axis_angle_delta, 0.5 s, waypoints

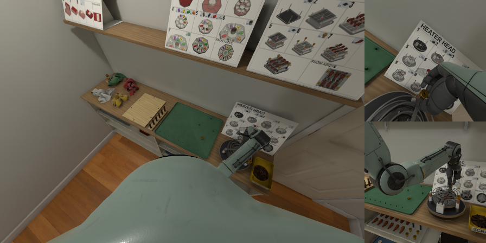R 447 -496 1010, -1 0 -100, 78 -63 0, 31, tips 19 31 149, 31 81 150, 8 81 150, -14 49 80. Base. Camera 101 -7 1807, 56 -5 -83, -10 -100 0

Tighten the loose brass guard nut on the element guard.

position: 0.0 -0.1 0.1; rotation: 0.00 0.00 1.00 40.3; gripper: 3.1; thumb: 0.0 0.0 0.0; index: 0.0 0.0 0.0; middle: 0.0 -0.1 0.0; ring: 0.0 0.0 0.0
base: 0.0 0.0 0.0
